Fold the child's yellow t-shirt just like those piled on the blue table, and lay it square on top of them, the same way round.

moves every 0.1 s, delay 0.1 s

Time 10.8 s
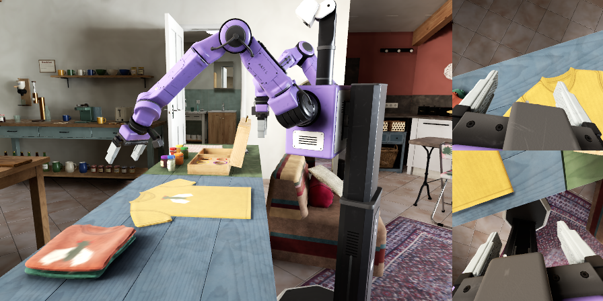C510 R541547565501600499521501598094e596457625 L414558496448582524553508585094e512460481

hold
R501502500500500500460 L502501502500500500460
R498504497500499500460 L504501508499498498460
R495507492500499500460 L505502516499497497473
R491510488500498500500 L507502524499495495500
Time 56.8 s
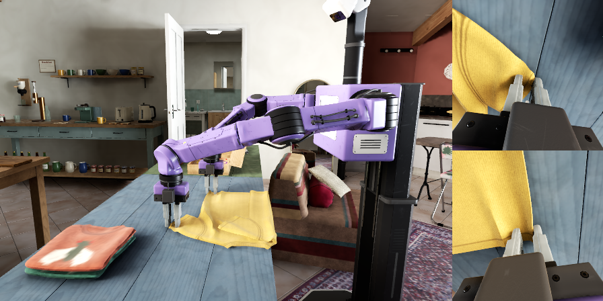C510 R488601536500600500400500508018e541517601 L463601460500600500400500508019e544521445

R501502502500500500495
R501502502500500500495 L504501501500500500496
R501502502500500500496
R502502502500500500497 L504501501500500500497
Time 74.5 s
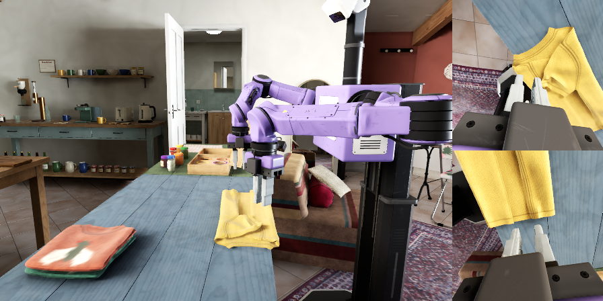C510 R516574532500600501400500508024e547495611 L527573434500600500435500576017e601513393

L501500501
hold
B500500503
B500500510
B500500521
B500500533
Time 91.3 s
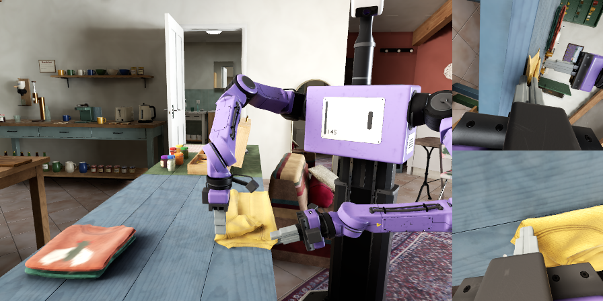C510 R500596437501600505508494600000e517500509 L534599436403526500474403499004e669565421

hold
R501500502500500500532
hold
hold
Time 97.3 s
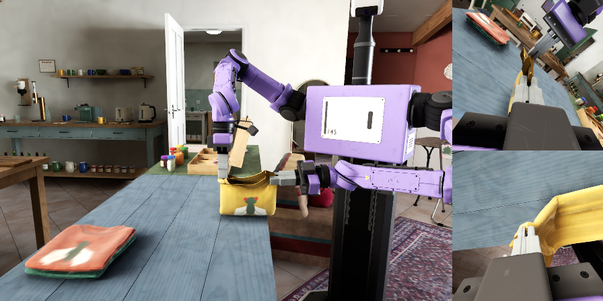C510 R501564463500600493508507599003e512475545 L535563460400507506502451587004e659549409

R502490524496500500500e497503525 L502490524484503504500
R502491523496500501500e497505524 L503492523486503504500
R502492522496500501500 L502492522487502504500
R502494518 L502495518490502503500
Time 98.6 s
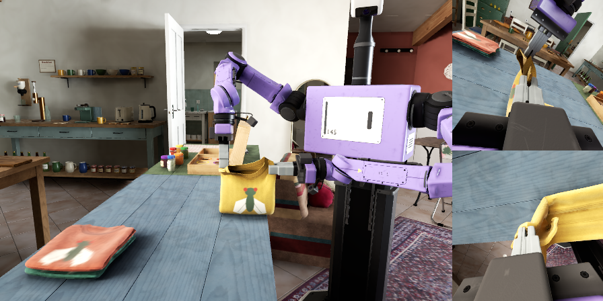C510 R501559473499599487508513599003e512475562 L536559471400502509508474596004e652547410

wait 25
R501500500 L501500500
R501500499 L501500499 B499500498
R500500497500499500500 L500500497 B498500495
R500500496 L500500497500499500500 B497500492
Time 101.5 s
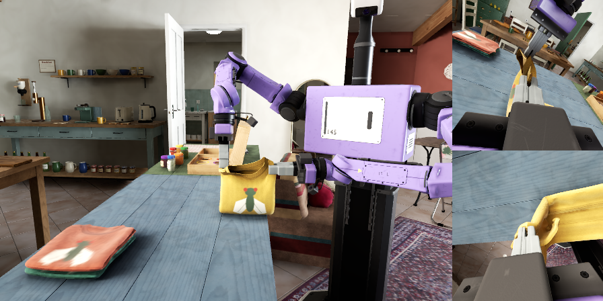C510 R501559473499599487509513599003e512475561 L536559471400502510509474596004e652547410

R500500494 L500501495 B496500490
R500501492499499500500 L500501493500498500500 B495500488
R500501488499498500500 L500501490 B495500487
R500500485499497500500 L501500487499497500500 B494500485
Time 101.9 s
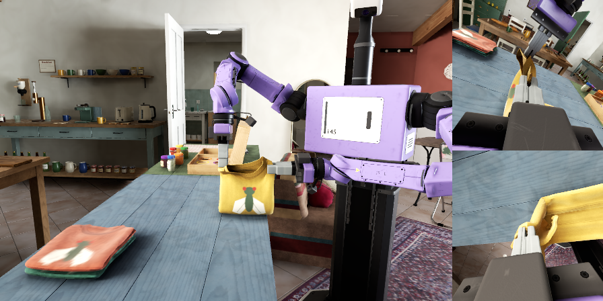C510 R501559476499599487510513599003e514475563 L535559473401502511510473596004e651547410

R500500481500497500500 L501500484499497500500 B493500483
R501500478500496500500 L501500482500496500500 B492500481
R501500476500496500500 L502500481500496500500e510499497 B492500480
R502500473499496500500 L502500478500495500500 B492500479
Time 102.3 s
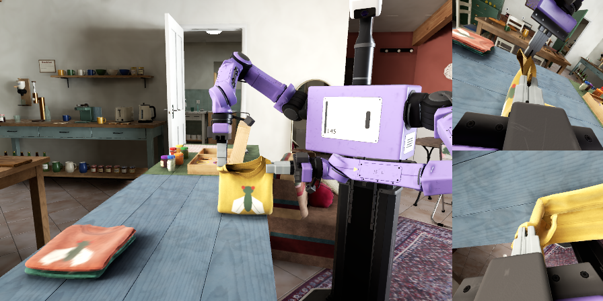C510 R500559479499599487512513598003e517475565 L534559475401502513512474596004e649546410

R502501471499495501500 L502501476500495500500 B491500478
R502500468499495501500e495510462 L502501474500495500500 B491500477
R502500467500494501500 L503501474500495501500 B490500476
R503500465500494500500 L503500472500494501500 B490500475
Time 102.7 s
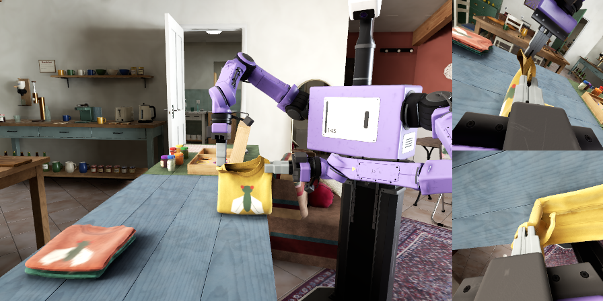C510 R499559480498599487513513598003e522475566 L533559476401502514513473596004e648545410

R503501464499494500500 L503501471499494500500 B489500474
R503501463499494500500 L504500470499493500500 B490500474
R503500462499494500500 L504500469500493500500 B490500474
R503500461499493500500 L504501469500493500500 B490500474
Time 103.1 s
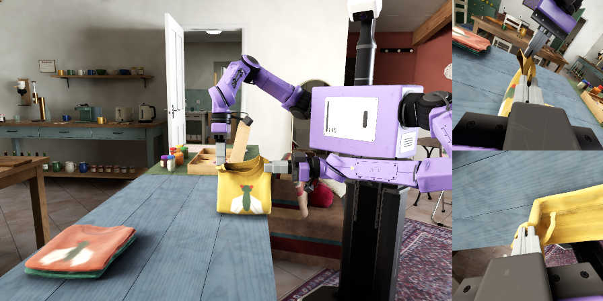C510 R499559482499599487514513598003e526477567 L533559477401502515514474596004e647544411

R503500460500493500500 L504501468500493500500 B489500474
R504500460499493501500e499521455 L504500468500493500500e515496495 B490500475
R505500460499493501500e500522456 L505500469500493500500 B490500475
R505501461499494501500e500523457 L505500469500494500500 B490500476
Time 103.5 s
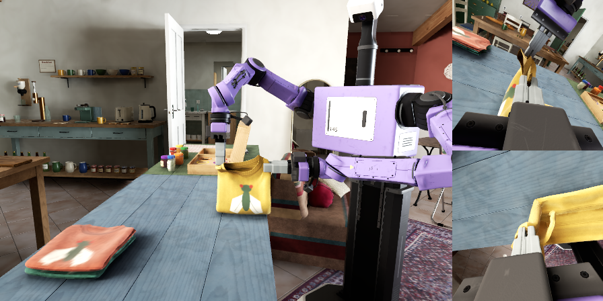C510 R498559482499599487513513598003e532480566 L533559477401502515513474595004e646542411

R504501462500494500500 L505501469500494500500 B490500477
R504501465499494500500 L504501472499494500500 B491500478
R502501469499494500500 L503501475499494500500 B492500479
R502502472499494500500 L501501478499494500500 B492500480
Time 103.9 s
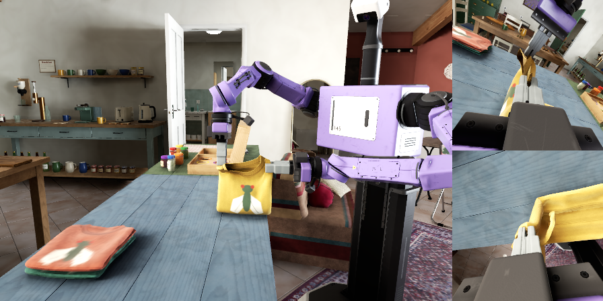C510 R500559480499599488513512598003e537484564 L534558475401502515513473595004e646541411

R502502475499494500500 L502501480499494500500 B493500482
R504502476499495500500 L503501481499494500500 B493500484
R505501477499495500500 L504501482499495500500 B494500486
R505502480500496500500 L504500483500495500500 B495500488
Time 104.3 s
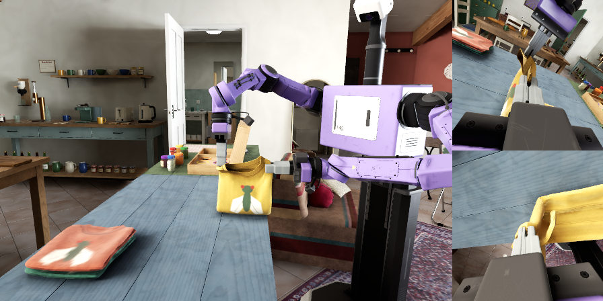C510 R500559479499599487512513598003e542488563 L534559475401502513512473596004e644539411

R505501483500496500500 L504500486500496500500 B496500490
R505502485500496501500 L503500487500496500500e521496494 B497500492
R506501487500497501500 L504500487 B498500495
R507501490500497501500 L504500490500497501500 B499500497
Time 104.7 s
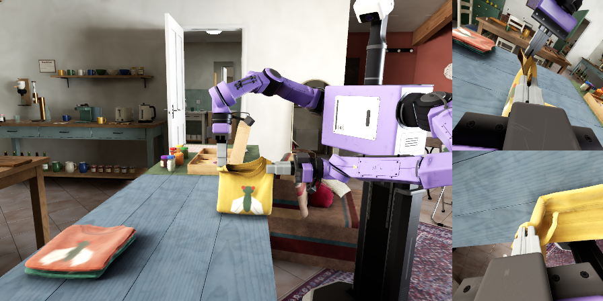C510 R500559477499599487511513599003e546492560 L534559474401503512511473596004e645538411

R507502493 L504500492
R506501496 L503499495
R505501499500499500500 L503499498499498500500
R504501501 L503499499
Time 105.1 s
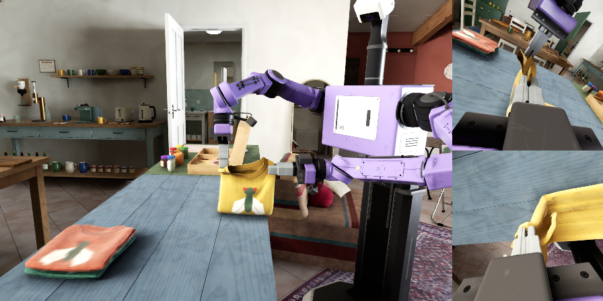C510 R501559474499599487509513599003e548494557 L536559471401502510509473596004e647538411

L502500500
hold
hold
hold
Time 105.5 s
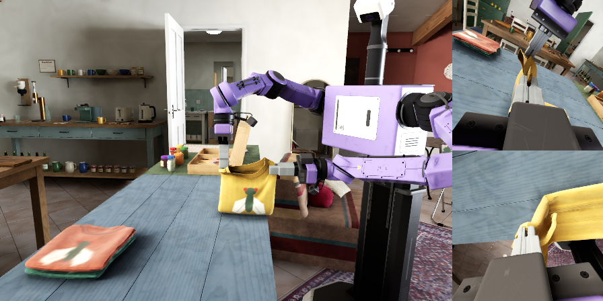C510 R501559473500599487508513599003e549495556 L536559470400503509508474596004e648538411

L501500502
hold
hold
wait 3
R503498512499500501500 L500497511495500501500
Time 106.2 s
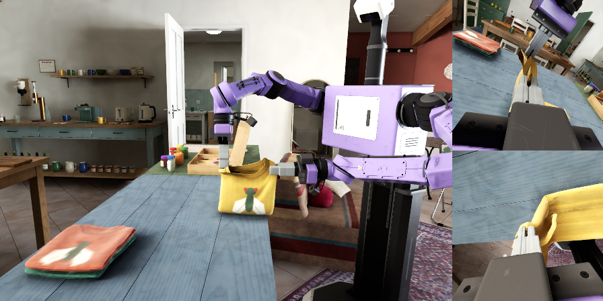C510 R501559473500599487508513599003e549495555 L536559470400503509508474596004e648538410

R503496518499500502500 L500494520490500503500
R502494526498500502500 L501492528486501504500
R502495530497500501500 L501493532484501504500
R502496533497500501500 L502495532482502503500
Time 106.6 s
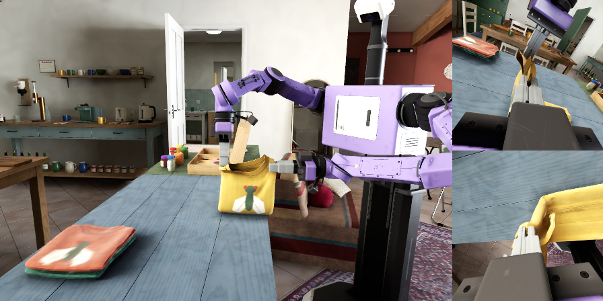C510 R502558477498599486508514599003e548491560 L536557474400501509509483598004e645538411

R502499533497500500500 L502498533482502503500
R502502533497500500500 L502502533481502502500
R502507533496500500500 L502506533480502502500e490505505
R502512533496500500500 L502511534479502502500
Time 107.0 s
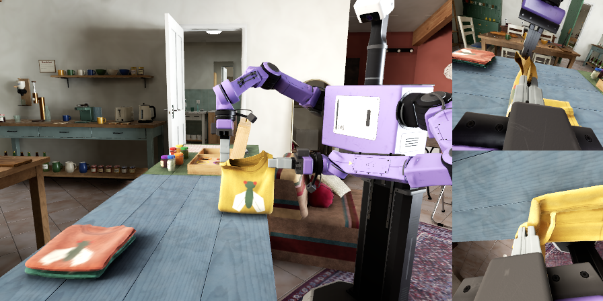C510 R502557486498598483508518598003e545485571 L537557484401500511511502599004e638540414

R502516534496500500500 L502515534478502502500
R503519533496500500500e494507515 L502518534478503501500
R503520533496500501500 L502520533478503501500
R503522533496500501500 L502523533478503500500
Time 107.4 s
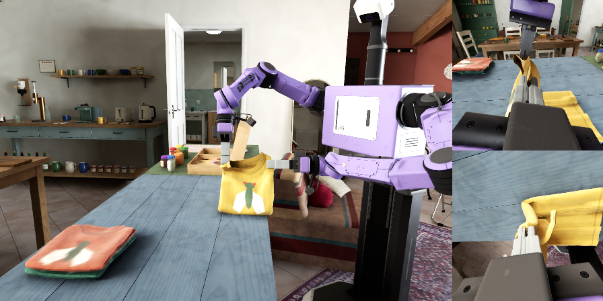C510 R502562495498598478508522597003e544484582 L537561493401501513513525596004e632543418

R502524533496500501500 L502524533477503500500
R502525531496500500500 L502525532477503500500e490505509
R502525530496500500500 L502525531476503500500e491505508
R502524528497500500500 L502524529477504500500
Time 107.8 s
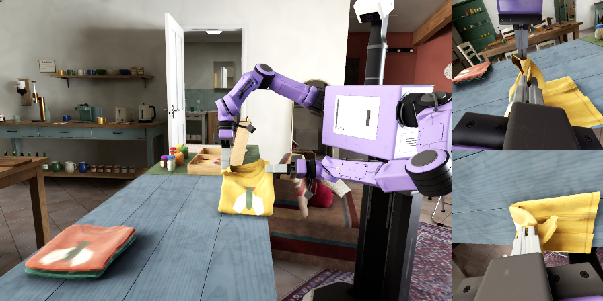C510 R503569504497597474508526596003e543485592 L537568503401505515516547587004e625546423

R502523527497500500500 L503524527477504499500
R501522525497500500500 L503522525477504499500
R501522524496500500500 L502521523477504499500
R501521522496500501500 L502520522478504500500
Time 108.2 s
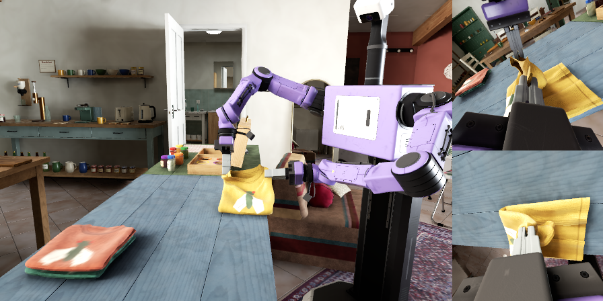C510 R503576511497596471507529595003e542488599 L538575510402510517519566573004e620548428

R501520521496500501500e496512503 L501520521478504500500e494498504
R501519520496500501500 L502519520479504500500e495499504
R501517519 L501518519480504500500e496498503
R501516518497500500500 L502516518481504500500e495495502
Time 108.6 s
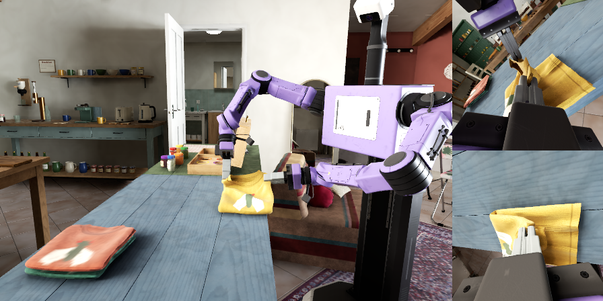C510 R503582517497594467507533594003e542491605 L538581516403514519522581555004e615549433

R501515517497500500500 L501515517482504500500e490489503
R501515516497500500500 L502514515482504501500e486482503
R501513514497500501500 L501514513484503501500e483478503
R501510511 L501510510488502501500e488481500
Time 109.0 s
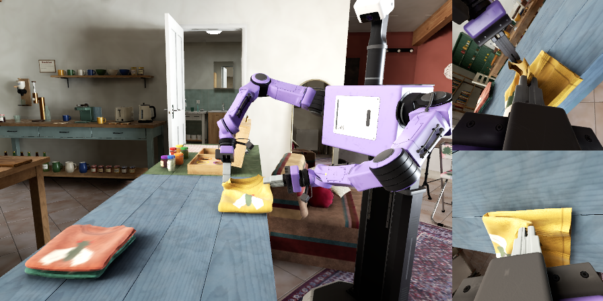C510 R503586522497593464507536593003e542494610 L538585521403517520524590538004e610548437

hold
hold
hold
hold
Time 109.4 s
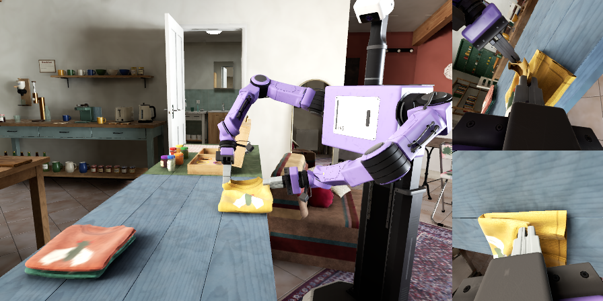C510 R503588523496593463507538592003e542496612 L538587522404518519524592530004e606544440

hold
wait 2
R499500503 L500501503
R498501504
L499501504
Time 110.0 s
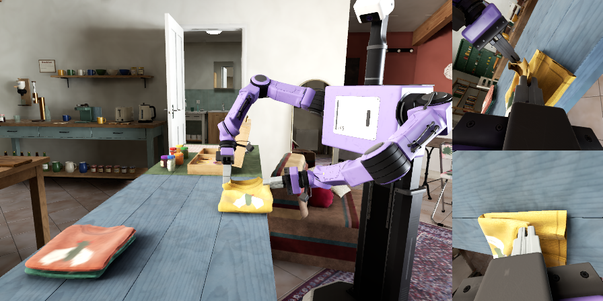C510 R503588523496593463507537592003e542496612 L538587522404518519524592530004e606544440

L500501503
hold
hold
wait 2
R501504506499501499500 L502505505495503500500e500488492
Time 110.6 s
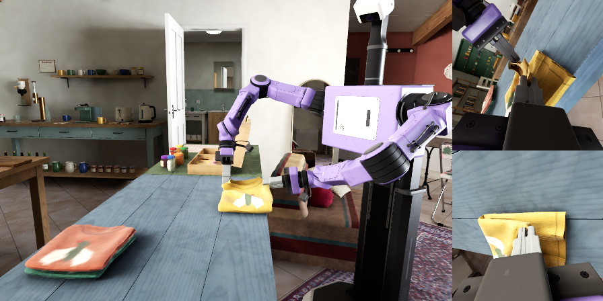C510 R503588524496593463507537592003e542496613 L538587523404518519524592530004e605544441

R502508510498501499500 L504510508490505501500e493481497
R502513515497501499500 L504514512485505502500e486477506
R502515518496500500500 L504515514484505503500e484477511
R502515519 L503514515484504503500e485481514
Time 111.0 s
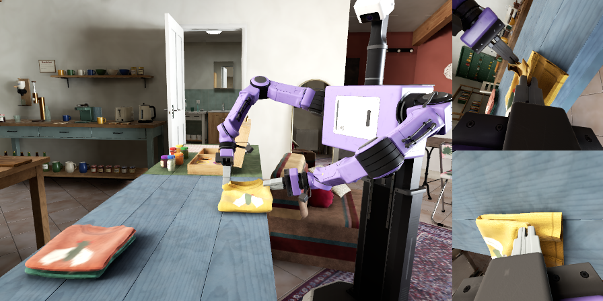C510 R503590526497592461508539592003e543497614 L539589525404519522523595521004e603541443

R502514518 L503513514486503503500e487483513
R502511515 L502510511488502502500e490484509
R501508511 L501507507491502502500e493485505
L501504505494501501500e497489499
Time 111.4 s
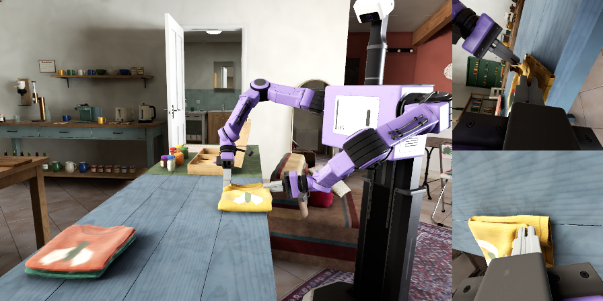C510 R504594531497591459508541591003e544500619 L540593528404519522521598506004e597537450

L500503503e500491493
hold
hold
L501501502
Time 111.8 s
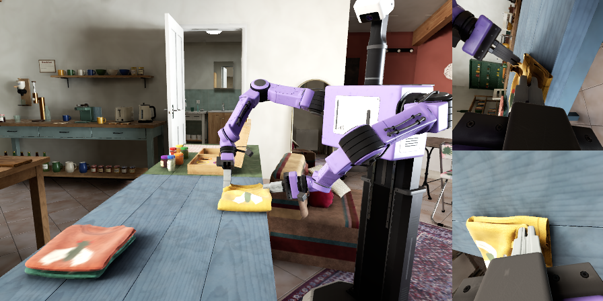C510 R504595531497591459508541591003e544501619 L540593529404520522521598502004e595535453

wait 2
R500500505500500500512
R500499507
R501496509501500500500
R501494510502500500500
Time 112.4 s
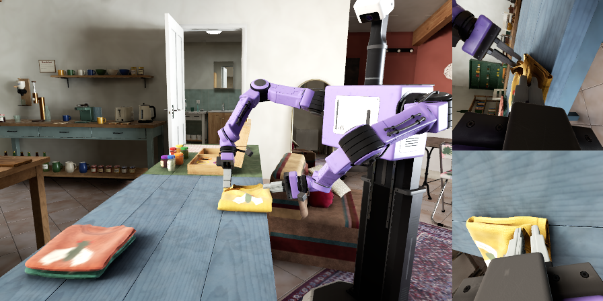C510 R504594532497591459508541591015e544501620 L540593529404520522521598502004e595535453

R501490511505500499500
R501486512508500499500
R501481512511500499500
R501478510514500499500
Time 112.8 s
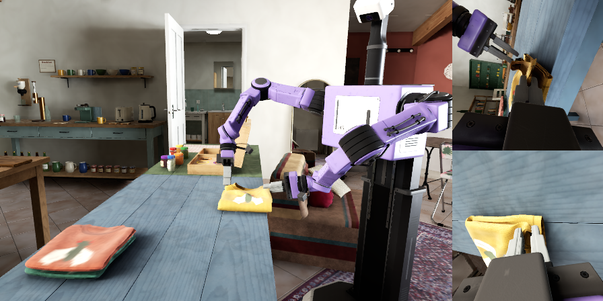C510 R504592534497593463508537592015e545498621 L540593529404520522521598502004e595535453

R501475505516500499500
R500474497518500498500e492473451
R499477489518500498500
R498482483517500498500
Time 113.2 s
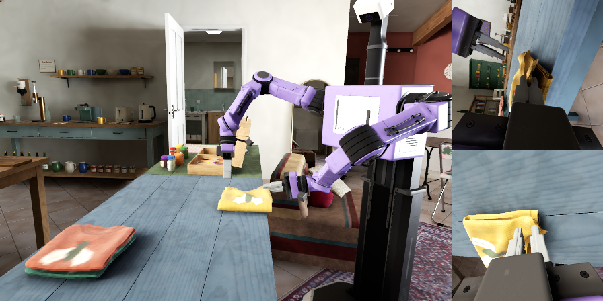C510 R504584536498597477508523597015e545491616 L540593529404520522520598502004e595535453

R499488485513500499500
hold
hold
hold
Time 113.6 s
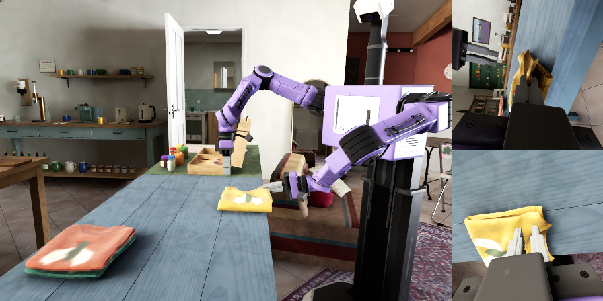C510 R504580531500600492508508599015e544486604 L540593529404520522521598502004e595535453

hold
hold
R503501498500496500530
R506501493501491500500
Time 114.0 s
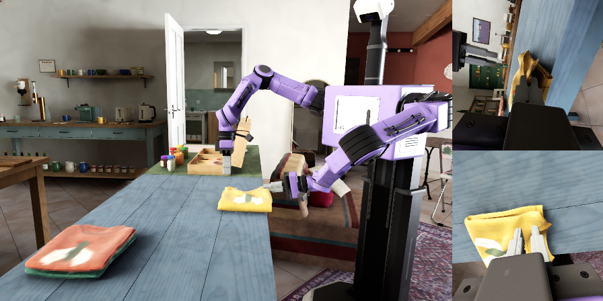C510 R504579530500600493508507599015e544486603 L540593529404520522521598502004e595535453

R509501489501486500500
R511502486502484500500
R512503484502482501500
R513504483502481501500
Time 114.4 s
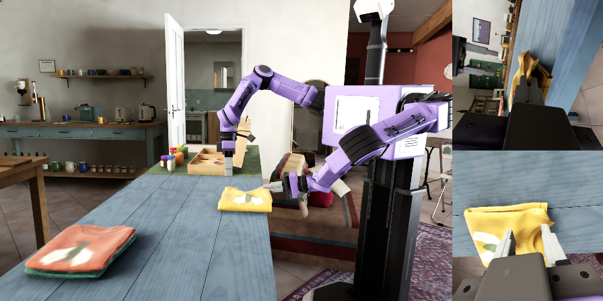C510 R506579527501600494497506600045e543486600 L540593529404520522521598502004e595535453

R514505484502479501500
R514506483502478501500e494509467
R514507484503478501500e494511467
R514508484503478501500
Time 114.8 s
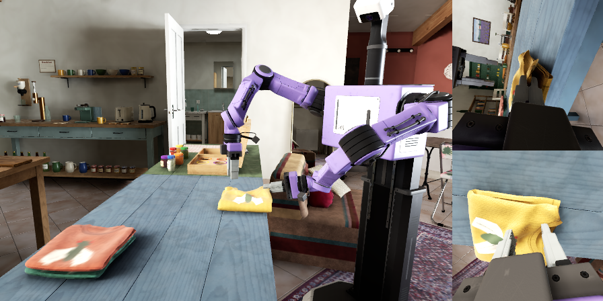C510 R510581521501600497476503597045e542486596 L540593529404520522521598502004e595535453

R514509485502479501500
R514510485501480501500
R513512486501481500500
R513514488500482500500
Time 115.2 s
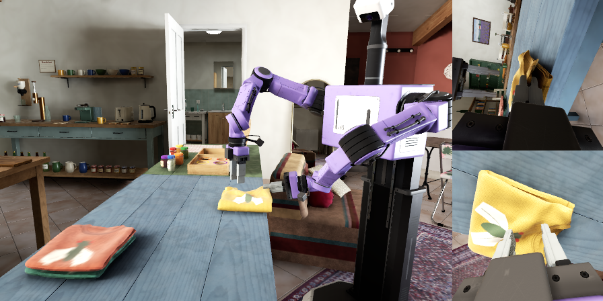C510 R514583516500600500455501589045e541489591 L540593529404520522521598502004e595535453

R511516489500484500500
R510517491500486500500
R507520494500490500500
R505522498
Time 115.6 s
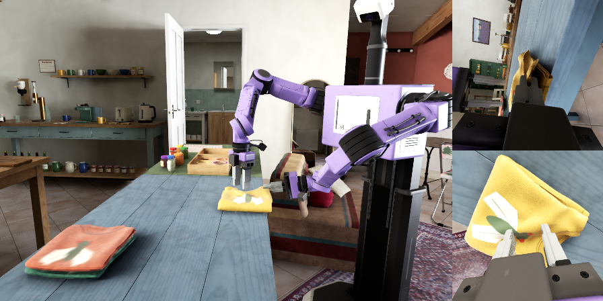C510 R518587511501600500439500580045e540492587 L540593529404520522521598502004e595535453

R502523501e497519479
R501522502
R501520503
R500516503
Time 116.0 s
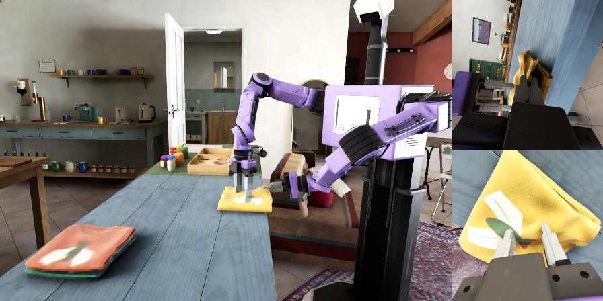C510 R519594510501600500435500576045e539496585 L540593529404520522521598502004e595535453

R500514503
R500510502
R500508503
hold
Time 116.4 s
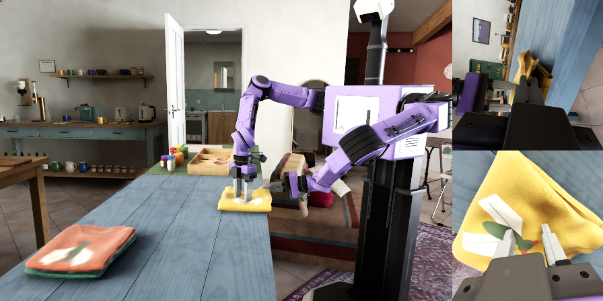C510 R519598510501600500435500576045e539498583 L540593529404520522521598502004e595535453

hold
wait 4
R501502502
R503502502 L502501501e502492490
R505502502 L504501501e500489492
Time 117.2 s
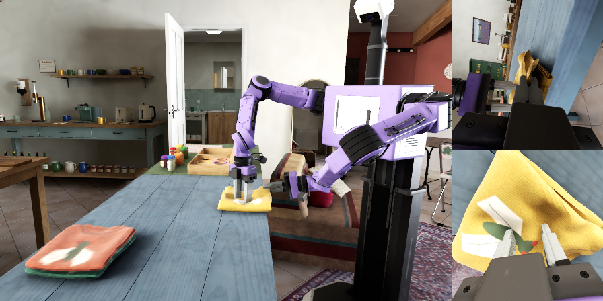C510 R519599510500600500435500576045e539498583 L540593529404520522521598502004e595535453

R507502502 L506501501e499487494
R509502502 L508501501e498486495
R510502502 L509501501e498485495
R509502502 L509501500e498485495
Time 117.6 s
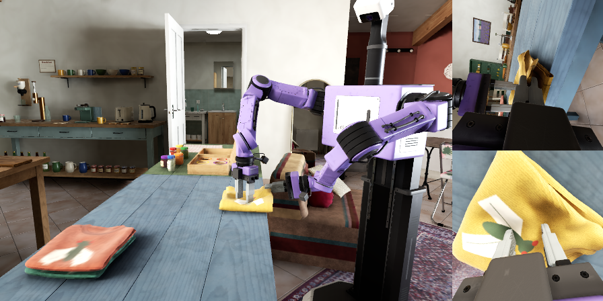C510 R520599510500600500435500576045e539498583 L542593529404519522520598502004e594533454

R507502502 Le500488493
hold
hold
hold
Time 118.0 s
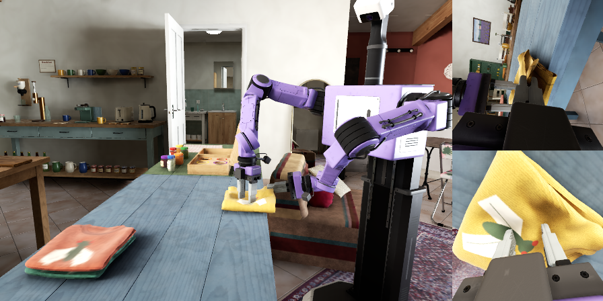C510 R522599510500600500435500576045e539497583 L543593529404520522521598502004e593530456

hold
hold
L500501502500500500513
hold
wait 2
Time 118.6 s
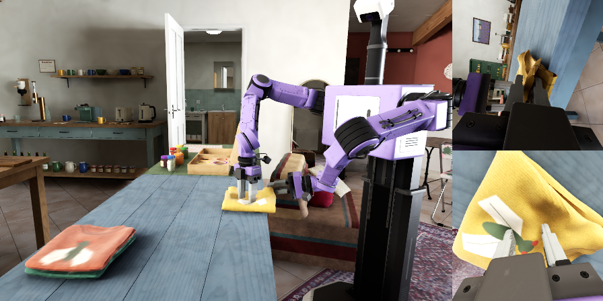C510 R522599510500600500435500576045e539497583 L543593529404520522521598503017e593530456

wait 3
L504501501e501492492
L508501501e500489493
L513500500e499487495
R501501502 L516500499e498484497
R501498502 L519501498e497483500
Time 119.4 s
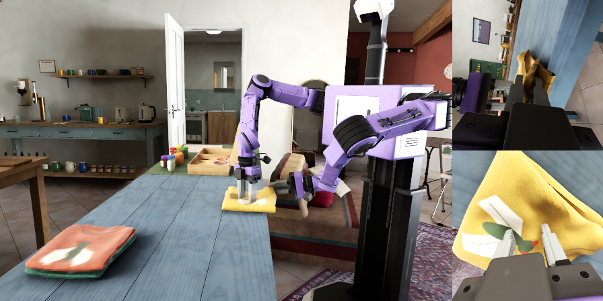C510 R522599510500600500435500576045e539497583 L545593529404520522521598503017e592529457

R501493502 L520502497e495478505
R500486503 L521504493e495477507
R500479503 L521505489e496478506
R500472503 L518505482e499482499
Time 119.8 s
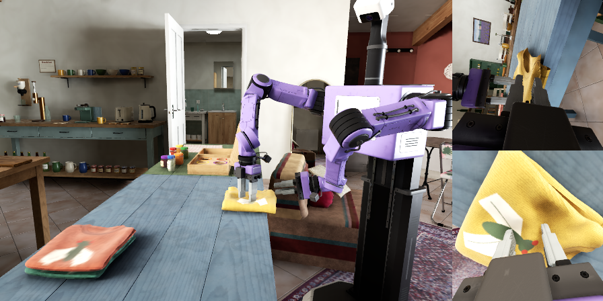C510 R522597510501600500435500576045e539496583 L551593527404520522521598503017e590524461

R500468503 L514506475e502485486
R500465502 L509506468
R500466502 L505506465
R500475502 L502504473
